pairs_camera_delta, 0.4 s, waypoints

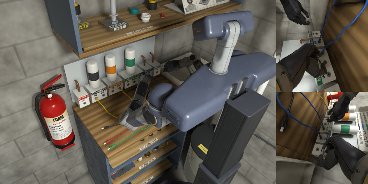R 220 -160 1609, -28 8 96, -93 23 -29, 13, tips 18 27 106, 17 67 108, 6 44 74, -10 40 66, -21 39 60. L 8 -63 1526, -55 20 81, -67 47 -57, 14, tips 17 -27 107, 17 -68 107, 6 -44 74, -10 -41 64, -21 -39 60. Base. Camera 1040, 1 -76 -65

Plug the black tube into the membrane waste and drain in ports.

R: position x=+20 y=+25 z=-29 rotation rx=+0.0 ry=+13.5 rz=+11.2 grip=+1 thumb thumb_x=+0 thumb_y=+0 thumb_z=+0 index index_x=+0 index_y=+0 index_z=+1 middle middle_x=+0 middle_y=+0 middle_z=+0 ring ring_x=+0 ring_y=+0 ring_z=+0 little little_x=+0 little_y=+0 little_z=+0 | L: position x=-76 y=+73 z=-99 rotation rx=+0.3 ry=-14.4 rz=-11.8 grip=-1 index index_x=+0 index_y=+1 index_z=+0 middle middle_x=+0 middle_y=+0 middle_z=+0 ring ring_x=+0 ring_y=+1 ring_z=+1 little little_x=+0 little_y=+0 little_z=+0 | base forward=+0 left=+0 turn_left=+0.0
